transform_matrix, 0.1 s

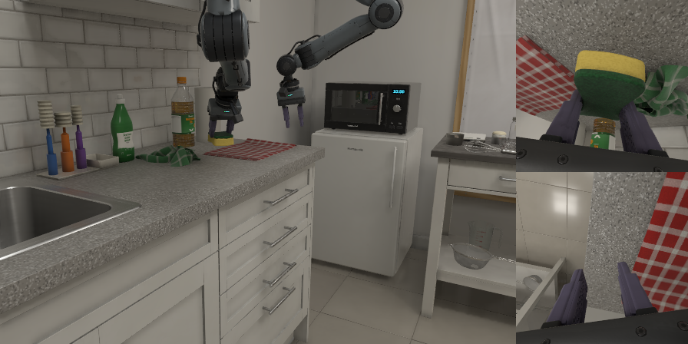R 90 -340 1028, -10 -16 -98, 95 28 -14, 40. L 244 -76 1019, 41 -39 -82, 69 72 0, 47. Base. Camera -479 1092 1220, 43 -87 -24, -89 -45 1
right matrix: -0.302 0.948 -0.103 0.090 0.946 0.284 -0.159 -0.340 -0.121 -0.145 -0.982 1.028; gripper: 0.040
left matrix: -0.592 0.693 0.412 0.244 0.569 0.721 -0.395 -0.076 -0.571 0.001 -0.821 1.019; gripper: 0.047
base: 0.000 0.000 0.000

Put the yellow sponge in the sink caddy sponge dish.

right matrix: -0.302 0.948 -0.102 0.090 0.945 0.284 -0.159 -0.340 -0.122 -0.145 -0.982 1.028
left matrix: -0.648 0.614 0.451 0.280 0.504 0.790 -0.349 -0.045 -0.571 0.001 -0.821 1.030; gripper: 0.045
